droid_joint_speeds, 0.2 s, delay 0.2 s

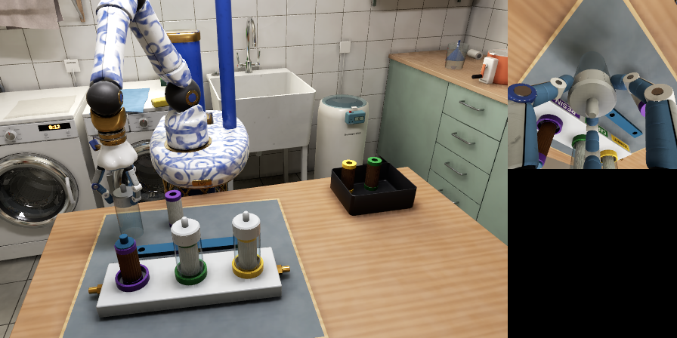R joints 55 21 39 117 -18 47 -111, 422 -150 1001, 0 -1 -100, -26 97 -1, 52, tips 0 -34 146, 29 16 146, -29 17 146. Torso joints 582. Base. Camera 1278 70 1507, -88 11 -47, 13 99 -2

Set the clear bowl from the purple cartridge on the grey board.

[-0.01, 0.02, -0.01, 0.01, -0.02, -0.02, 0.02, 0.74, 0.000, 0.000, 0.000, 0.000, 0.000, 0.000, 0.000, 0.000, 0.000, -0.001, 0.000, 0.000, 0.00]
